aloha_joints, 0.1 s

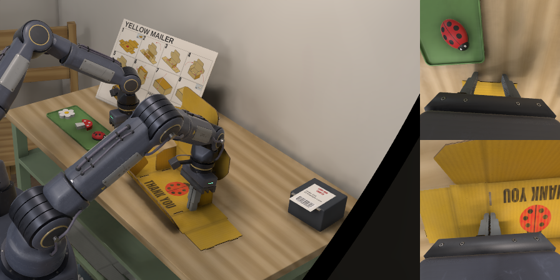R joints -4 54 5 75 -23 66 26, 537 -144 16, -17 2 -99, 9 100 0, 3. L joints 15 52 20 76 -42 61 -77, 572 244 12, 0 0 -100, 99 -13 0, 53. Torso joints 463. Base. Camera -441 -1342 1161, 56 65 -51, 78 -62 7
[0.270, 0.904, 0.357, 1.320, -0.735, 1.066, -1.338, 0.49, -0.066, 0.947, 0.080, 1.303, -0.409, 1.144, 0.457, 0.02, 0.463, 0.000, 0.000, 0.000]

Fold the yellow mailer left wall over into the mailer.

[0.270, 0.885, 0.359, 1.360, -0.742, 1.021, -1.316, 0.49, -0.059, 0.973, 0.077, 1.305, -0.410, 1.128, 0.455, 0.00, 0.462, 0.000, 0.000, 0.000]
